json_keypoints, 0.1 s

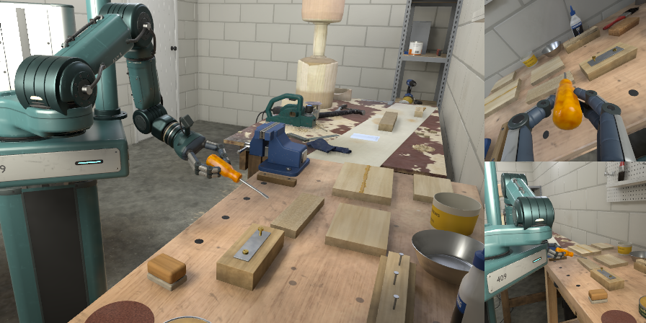R 106 389 119, 73 59 -36, 47 -80 -36, 20, tips 0 -17 121, 10 18 123, -10 16 122. Camera 890 146 417, -88 33 -33, 34 94 3
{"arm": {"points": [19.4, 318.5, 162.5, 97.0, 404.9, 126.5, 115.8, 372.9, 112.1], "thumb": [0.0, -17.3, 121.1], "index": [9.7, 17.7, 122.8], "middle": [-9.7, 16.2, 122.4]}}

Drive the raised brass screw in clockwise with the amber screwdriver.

{"arm": {"points": [48.6, 315.2, 209.8, 123.9, 393.7, 157.5, 130.9, 374.1, 144.1], "thumb": [0.0, 6.5, 109.2], "index": [9.7, -3.2, 113.8], "middle": [-9.7, -1.7, 115.5]}}
